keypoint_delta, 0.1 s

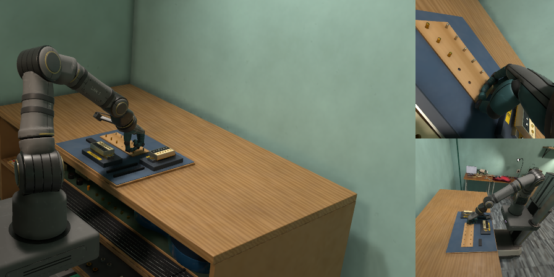R -155 824 1817, 0 100 0, 61 0 79, 0, tips 15 32 91, 16 45 92, 5 36 59. Base. Camera 843, 4 38 92, 100 -10 0

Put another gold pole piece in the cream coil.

R500499500t501503499i500497499m500500498 B500500500
